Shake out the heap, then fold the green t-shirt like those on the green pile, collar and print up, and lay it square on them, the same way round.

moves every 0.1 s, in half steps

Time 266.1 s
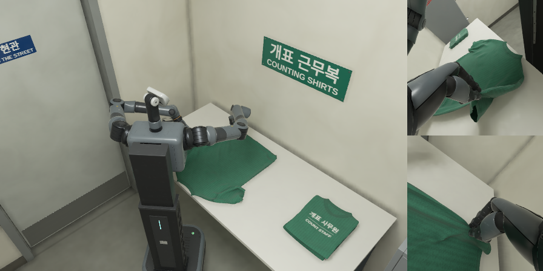C541 R542895731499600502448498586000t517535624i524551625m506551626r487547621e542822629 L456876674499600501424499565000t516462625i524448625m506449624r487452621e356804674

R518492479508500506500 L546474449504500505500
R520494477512500508500 L547478448505500506500
R520496477514500509500 L546484446505500506500
R520498477512502508500 L546490446505500506500e550480509
R518498479512502508500e515500468 L546496449505500506500e556482507
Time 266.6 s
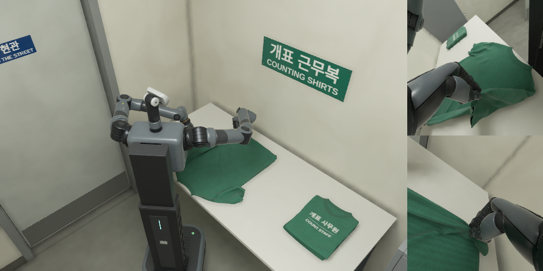C541 R547894726492599512449486585000t517535624i524551625m506551626r487547621e547822619 L468872660493600506424491565000t516462625i524448625m506449624r487452621e368799677

R518500479512500508500 L546500449505502506500e559490504
R518502479515500508500 L546506449505500506500e559494501
R517506477514500509500 L545512448505500506500e562494498
R517508477512500508500 L543516449507500505500
R517508480512500508500 L543520452507500505500
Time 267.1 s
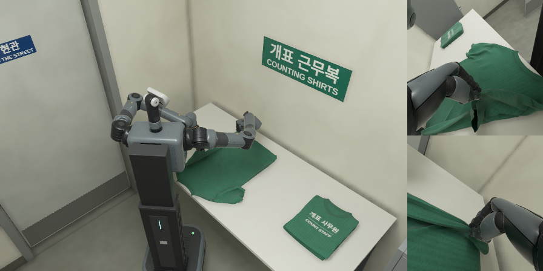C541 R552895720485596524451472582000t517535624i524551625m506551626r487547621e549825612 L480875647487599511425483564000t516462625i524448625m506449624r487452621e385797677

R517510480512500508500 L541526453505500506500
R517512480512500508500 L538532456505500506500
R515514481514500509500 L537538457505500506500
R515516481514500509500 L535542461507500505500
R513518481512500508500 L532546464507500505500
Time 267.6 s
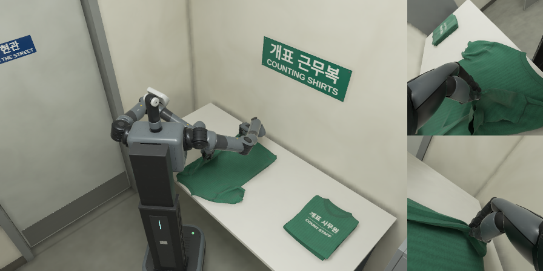C541 R556898716478591536453458578000t517535624i524551625m506551626r487547621e547831607 L490885636481597516426475563000t515462625i524448625m506449624r487452621e402801672

R512518484514500507500 L529548466505500506500
R512520487514500507500 L525554470505500506500
R509522486512500508500 L521558476507502505500e533552471
R506520489512500508500 L515556481505500503500e519566473
R503518492511500506500 L509548486504500505500e510560475
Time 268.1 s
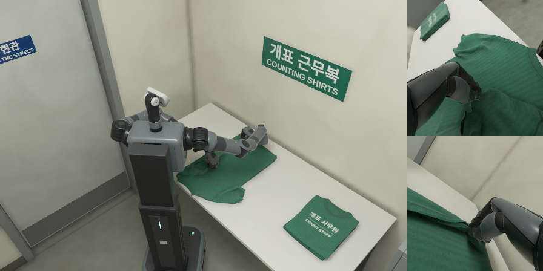C541 R559903713472584546456446572000t516535624i524551625m506551626r487547621e543838608 L496899629476595521428468561000t515462625i524448625m506449624r487452621e412812665

R503514495507500505500 L506538492e508546479
R502512496504500505500 L503528495504500502500e505532485
L500516497
L502504499500500500500
L500500500
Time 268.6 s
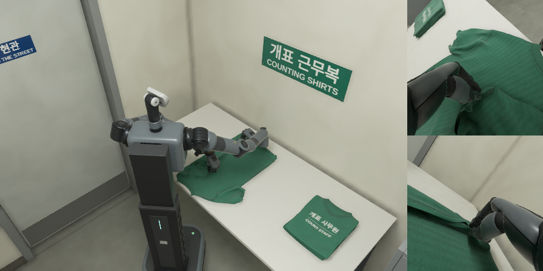C541 R559905712470582549458443570000t516535624i524551625m506551626r487547621e541839610 L497904628474594522429466561000t515462625i524448625m506449624r487452621e414820661

hold
hold
hold
hold
R502502499502500499500 L500502497e497508497
R500504497 L500504497e496516495
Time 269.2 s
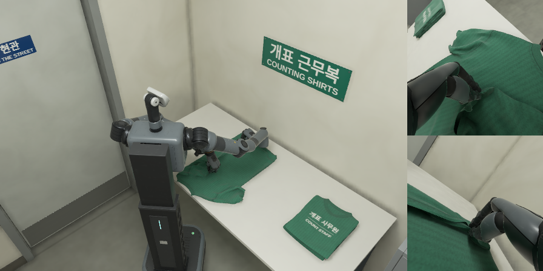C541 R559906712470582549457443570000t516535624i524551625m506551626r487547621e541839610 L497905628474594522429466561000t515462625i524448625m506449624r487452621e414820661

R500506497 L500506497e495520494
R502508496 L502508499e498522491
R503508497 L503512497e499522490
R502512496 L503514495e501522489
R502510496500502500500 L503512495e498522489
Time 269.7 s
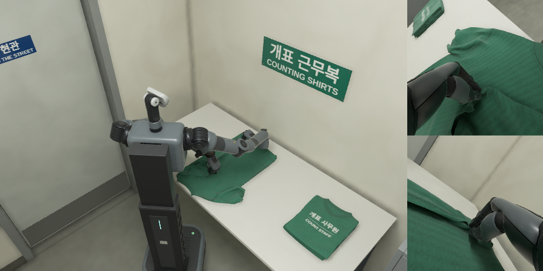C541 R560908711470582549458443570000t516535624i524551625m506551626r487547621e540840612 L497907627474594522429466561000t515462625i524448625m506449624r487452621e413826659

R502508496 L502510496e496520490
R503508497 L502508499e501514492
R502506499 L502504499
L502502499
hold
